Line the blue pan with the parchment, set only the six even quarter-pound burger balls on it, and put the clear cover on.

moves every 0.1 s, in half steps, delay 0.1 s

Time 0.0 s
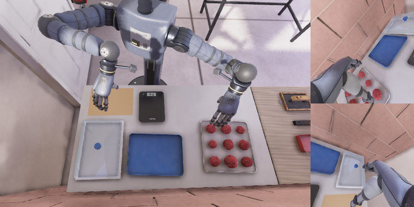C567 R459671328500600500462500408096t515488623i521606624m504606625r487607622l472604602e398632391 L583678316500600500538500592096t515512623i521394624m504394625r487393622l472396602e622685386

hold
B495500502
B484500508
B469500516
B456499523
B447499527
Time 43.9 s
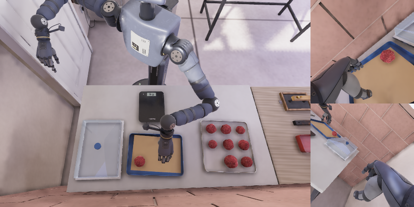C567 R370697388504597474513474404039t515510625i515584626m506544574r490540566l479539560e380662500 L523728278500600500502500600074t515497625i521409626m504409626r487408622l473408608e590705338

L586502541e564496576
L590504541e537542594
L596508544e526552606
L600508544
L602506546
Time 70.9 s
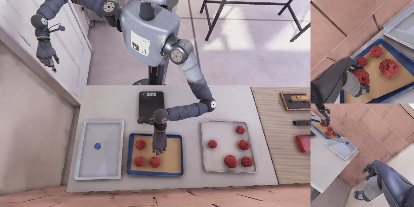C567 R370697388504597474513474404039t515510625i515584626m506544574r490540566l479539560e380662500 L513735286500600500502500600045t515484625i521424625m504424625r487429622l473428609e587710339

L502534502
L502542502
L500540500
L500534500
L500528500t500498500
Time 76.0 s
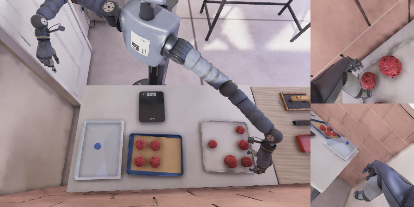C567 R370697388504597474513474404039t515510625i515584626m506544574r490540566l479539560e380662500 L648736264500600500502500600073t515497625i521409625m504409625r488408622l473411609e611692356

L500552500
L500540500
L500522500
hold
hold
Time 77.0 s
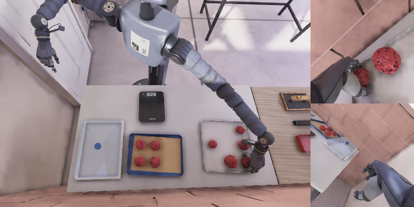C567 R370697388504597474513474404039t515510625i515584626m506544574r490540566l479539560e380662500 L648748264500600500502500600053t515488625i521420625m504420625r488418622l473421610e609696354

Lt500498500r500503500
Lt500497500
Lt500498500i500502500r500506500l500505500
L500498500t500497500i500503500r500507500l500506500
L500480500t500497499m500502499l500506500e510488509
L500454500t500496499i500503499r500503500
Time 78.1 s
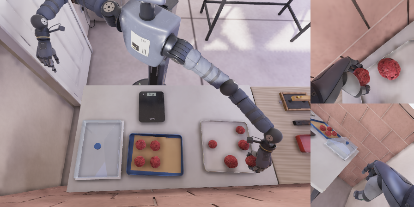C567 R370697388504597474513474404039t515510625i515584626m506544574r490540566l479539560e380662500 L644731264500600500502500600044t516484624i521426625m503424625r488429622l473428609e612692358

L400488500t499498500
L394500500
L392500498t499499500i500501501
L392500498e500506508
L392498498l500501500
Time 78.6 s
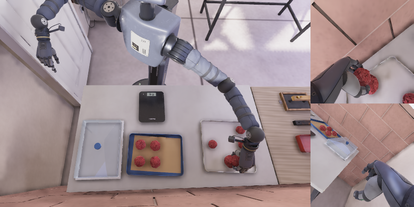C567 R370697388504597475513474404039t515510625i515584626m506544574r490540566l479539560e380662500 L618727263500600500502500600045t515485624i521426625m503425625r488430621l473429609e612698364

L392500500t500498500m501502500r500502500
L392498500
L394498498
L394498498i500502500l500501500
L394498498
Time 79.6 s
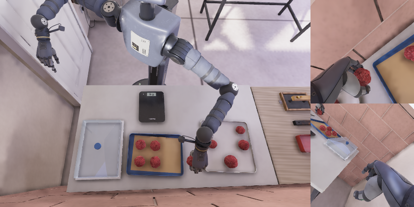C567 R370697388504597475513474404039t515510625i515584626m506544574r490540566l479539560e380662500 L559727263500600500502500600044t515485624i522427626m504426626r488432622l473430609e610688350

L444500499e486454463
L444504501l500501500e474514470
L432518500e457572474
L430530500e449578473
L454534499m500502500
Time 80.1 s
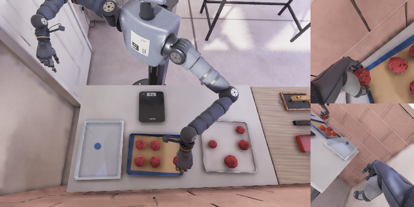C567 R370697388504597474513474404039t515510625i515584626m506544574r490540566l479539560e380662500 L542729263500600500501500600044t515485625i522427626m504426626r488432622l473431609e603686341

L482530499
L498518502
Lt500496500
hold
hold
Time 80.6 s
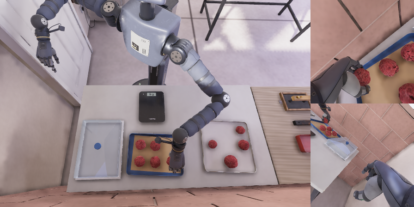C567 R370697388504597474513474404039t515510625i515584626m506544574r490540566l479539560e380662500 L535735263500600500502500600043t516485625i522427626m504426626r488432622l473431609e599693339

L500516500i499502499r500502500l500501500
L500534500
L500544502
L502540500
L500534500
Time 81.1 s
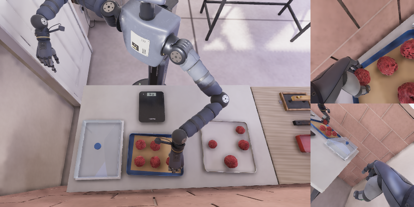C567 R370697388504597474513474404039t515510625i515584626m506544574r490540566l479539560e380662500 L535741263500600500502500600042t516484625i521428625m504427626r488433622l473432610e598695340

L500528500i500501500
L500516502t499500500i500497501m500497500r500495500l499495501
Lt499507500i500489501m500490500r500485500l500487501
L500498500t499511500i500484500m500485500r500479500l500481500
Lm500488499l500483498
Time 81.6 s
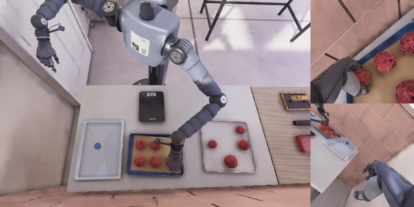C567 R370697388504597474513474404039t515510625i515584626m506544574r490540566l479539560e380662500 L535747263500600500502500600048t515486625i521424626m504423626r487427622l472426611e598698341

hold
Lr500497499
hold
hold
hold
L500478500t501502500i500497500m500498500r500498500l500498499
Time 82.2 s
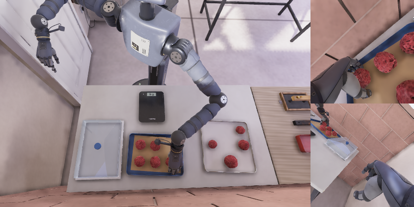C567 R370697388504597474513474404039t515510625i515584626m506544574r490540566l479539560e380662500 L535747263500600500502500600070t514496625i521411626m504411625r487410621l472409609e598698341

L500452500
L504428500t500502500
L510420503
L528438508
L547464513
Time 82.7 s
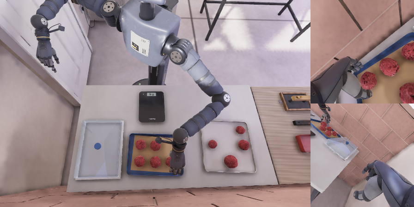C567 R370697388504597474513474404039t515510625i515584626m506544574r490540566l479539560e380662500 L536734263500600500502500600074t515498625i521409626m504409625r487408621l473410609e600692339

L553478513e547392519
L543486510500502500500e533440522
L535494510e516524531
L539502510e510560537
L542502506500498500500
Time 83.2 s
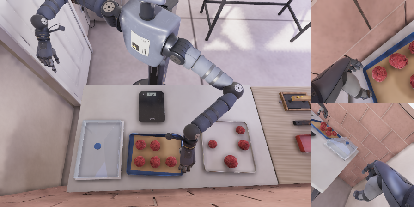C567 R370697388504597474513474404039t515510625i515584626m506544574r490540566l479539560e380662500 L548727266500600500503500600074t515498625i521408626m504409625r487408621l473410609e609679345

L542502508
L553502513
L577504518
L599506524
L605506524
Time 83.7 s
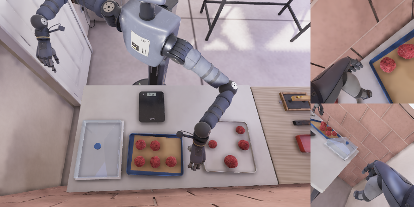C567 R370697388504597474513474404039t515510625i515584626m506544574r490540566l479539560e380662500 L562728269499600500502500600074t515498625i521408626m504409625r487408621l473410609e611693357

L603504524
L601504524
L601504524
L601504522e508506543
L601504522
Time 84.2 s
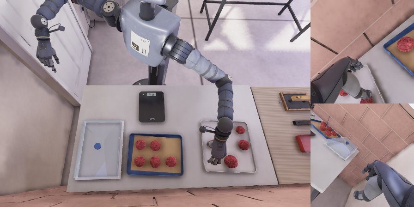C567 R370697388504597474513474404039t515510625i515584626m506544574r490540566l479539560e380662500 L591729276499600500502500600074t515498625i521408626m504409625r487408621l473410609e613703374

L603504524
L603504524
L601504524
L601504524
L601506524
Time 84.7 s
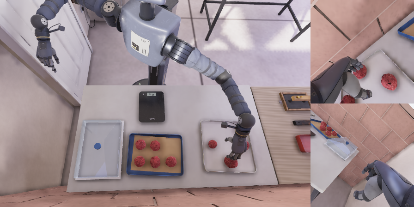C567 R370697388504597474513474404039t515510625i515584626m506544574r490540566l479539560e380662500 L619730282499600500502500600074t515498625i521408626m504409625r487408621l473410609e614703382

L599504524
L593502521
L577502516
L555502511
L532500508
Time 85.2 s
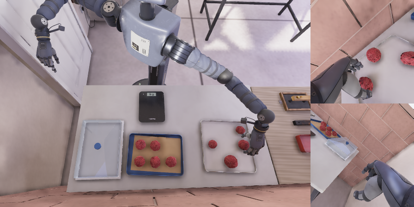C567 R370697388504597474513474404039t515510625i515584626m506544574r490540566l479539560e380662500 L644731288499600500502500600074t515498625i521408626m504409625r487408621l473410609e615701381

L512500503
hold
hold
hold
L500522502
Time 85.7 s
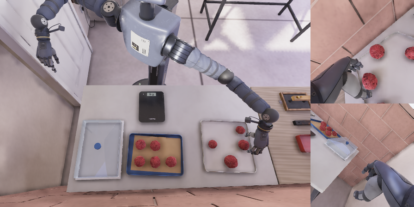C567 R370697388504597474513474404039t515510625i515584626m506544574r490540566l479539560e380662500 L648732288500600500502500600074t515498625i521408626m504409625r487408621l473410609e616700381

L500544502
L500556500
L500558498e492514504
L500552500
L500538502
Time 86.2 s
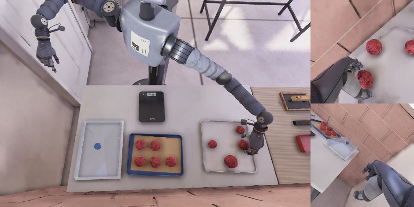C567 R370697388504597474513474404039t515510625i515584626m506544574r490540566l479539560e380662500 L648743288500600500502500600074t515498625i521408626m504409625r487408621l473410609e614703381

L500520502
L500506500
hold
Lt500497500i500503500m500504500r500505500l500503500
Lt500490500i500511500m500512500r500512500l500511500
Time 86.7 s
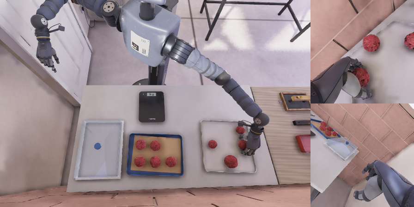C567 R370697388504597474513474404039t515510625i515584626m506544574r490540566l479539560e380662500 L648748289500600500502500600074t515498625i521409626m504409625r487408621l473410609e613705381

Lt500490500i500511500m500512500r500512500
Lt500490500i500510500m500506500r500505500
Lt500497500i500504500m500505500r500505500
Lt500497500i500504500
Lt500497500r500503500
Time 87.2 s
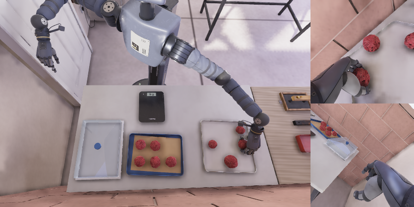C567 R370697388504597474513474404039t515510625i515584626m506544574r490540566l479539560e380662500 L648748288500600500502500600050t515486625i521422626m504421625r487421622l473421609e613705381

Lt500498500m500501500r500505500l499505500
L500496500t500497500i500503500m500501500r500506500l500506500
L500476500m500502500l500505500
L498454500t500496499i500503499r500504500l500503500
L496432500m500503499
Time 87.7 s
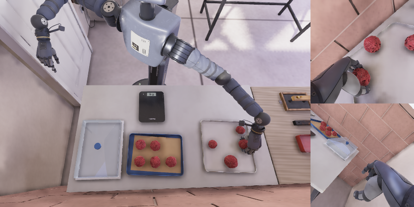C567 R370697388504597475513474404039t515510625i515584626m506544574r490540566l479539560e380662500 L648745288500600500502500600045t515485625i521426626m504423626r487428622l473427609e613704381

L488420501r500503500l500502500
L462426500t500498500m500502500
L434444498t500499500
L410470499
L396490498
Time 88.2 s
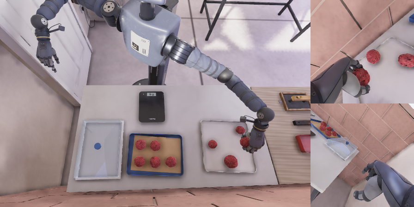C567 R370697388504597475513474404039t515510625i515584626m506544574r490540566l479539560e380662500 L638727288500600500502500600043t516484624i521427625m504424625r487430622l473429609e616701383

L394500496e495512518
L394500496
L392500498
L392500498
L392500496
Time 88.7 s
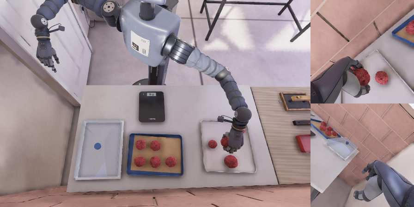C567 R370697388504597475513474404039t515510625i515584626m506544574r490540566l479539560e380662500 L608727288500600500502500600043t516484624i521427625m504424626r487430622l473429609e614704387

L392498496
L394498496
L394498496e502490466
L394500498
L394498498
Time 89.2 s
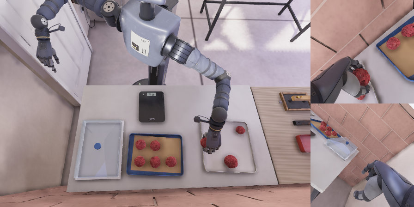C567 R370697388504597475513474404039t515510625i515584626m506544574r490540566l479539560e380662500 L576727287500600500502500600043t516484624i521427625m504424626r487430622l473429609e613704379

L392498498
L392498496
L392498496
L394502496e491444413
L406514497
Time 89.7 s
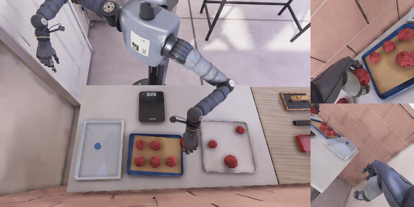C567 R370697388504597475513474404039t515510625i515584626m506544574r490540566l479539560e380662500 L550727286500600500502500600043t516484624i521427625m504424626r487430622l473429609e612699364

L422526500t499499500
L452534501
L480534499
L494524500
hold
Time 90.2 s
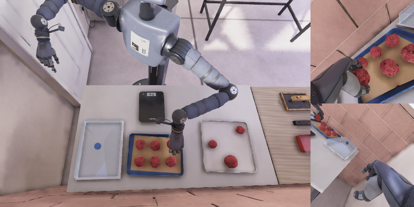C567 R370697388504597475513474404039t515510625i515584626m506544574r490540566l479539560e380662500 L536735286500600500502500600044t515485624i521427625m504424626r487430622l473429609e608688349

hold
hold
L500518500
L502536500
L502542500
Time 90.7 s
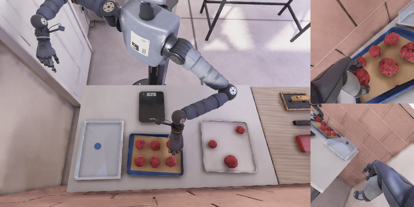C567 R370697388504597474513474404039t515510625i515584626m506544574r490540566l479539560e380662500 L536739286500600500502500600044t515485624i521427625m504424626r487430622l473429609e608691350

L500540500
L500534500
L500528500i500500501e498508502
Lt500501500i500496501m500497500r500496500l500495501
Lt500507500i500489501m500491500r500488500l500487501
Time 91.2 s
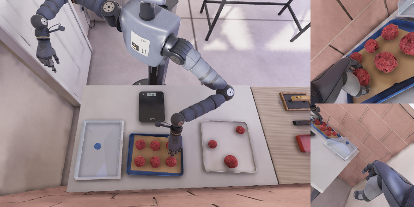C567 R370697388504597475513474404039t515510625i515584626m506544574r490540566l479539560e380662500 L536747286500600500502500600044t515485624i521427625m504424626r487430622l473429609e607694351

Lt500510500i500485500m500487500r500481500l500481499
Lt500509500
hold
hold
hold
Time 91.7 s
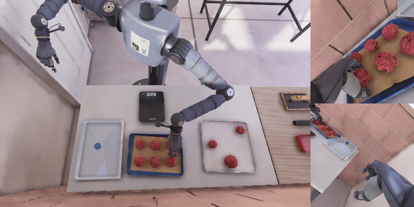C567 R370697388504597474513474404039t515510625i515584626m506544574r490540566l479539560e380662500 L536747286500600500502500600069t515495624i521411626m504411626r487411622l473409608e607694351

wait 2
L500476500t500502500i500498500m500497500r500497500l500498500
L500450500
L500424500m500498500
L498410502
L488406499500502500500
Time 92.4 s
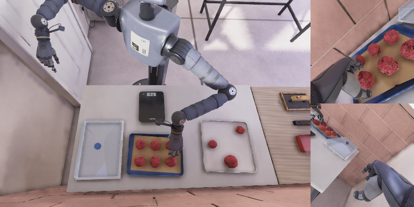C567 R370697388504597474513474404039t515510625i515584626m506544574r490540566l479539560e380662500 L536737286500600500502500600073t515497624i521409626m504409626r487408622l473409608e608689349

L476414499500504500500t500496500i500503500m500504500r500504500l499504501
L464446498502506498500t500488500i500511500m500512500r500511500l499505501e482466461
L456478498502510498500t500489500r500511500l499503500e470516466
L450492497500512500500t500497500i500501500m500500499r500505500l500501499e459560474
L448496497500512502500t500499500i500502500m500502500r500502500l499496498e453566475
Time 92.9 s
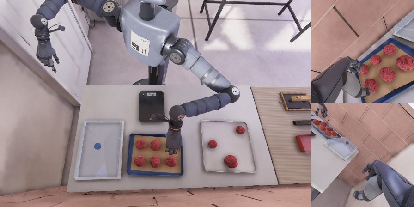C567 R370697388504597474513474404039t515510625i515584626m506544574r490540566l479539560e380662500 L529720285501600500507500600055t515488625i521418626m504418626r487417622l473417611e605683341

L434498496500514502500m500502500r500502500l499501498
L410500495500518500500t500498500l499500498
L392500496500522500500m500501500
L386502496498524500500t500496500i500502500m500501500
L388502496498524500500t500499500i500501500
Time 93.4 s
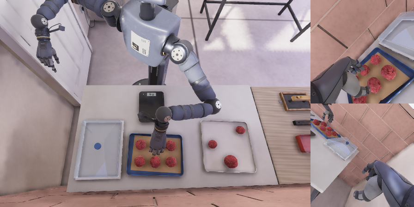C567 R370697388503597475513474404039t515510625i515584626m506544574r490540566l479539560e380662500 L508719285500600501522499598052t515487625i521420626m504420625r487420622l473419609e585700331

L390502496500522502500
L390502496500522502500
L390502498500522500500
L390502496500522500500
L390502496498522502500
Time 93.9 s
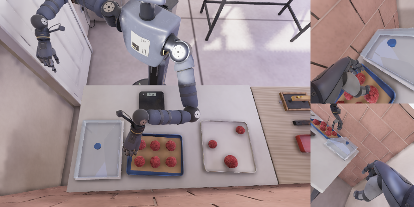C567 R370697388503597475513474404039t515510625i515584626m506544574r490540566l479539560e380662500 L477720284501600501542499591050t515485625i521421626m504421625r487420622l473418609e558706323

L390502496498522502500
L392502496500522502500
L394502496500522502500
L398502496500522502500
L416502497500518502500
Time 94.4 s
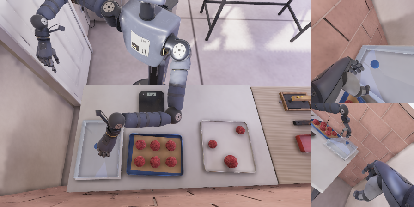C567 R370697388504597475513474404039t515510625i515584626m506544574r490540566l479539560e380662500 L447721283501600500561499580050t515485625i521421626m504421625r487420622l473418609e533704320

L440502497500512502500
L468502498500506502500
L490500499
hold
hold
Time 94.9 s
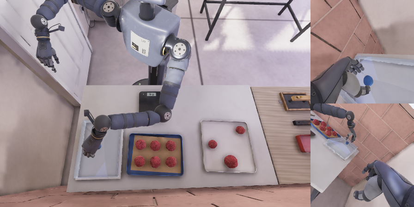C567 R370697388504597474513474404039t515510625i515584626m506544574r490540566l479539560e380662500 L433721282500600501568499573050t515485625i521421626m504421625r487420622l473418609e522701321

hold
hold
L504514500
L506530500
L504536500
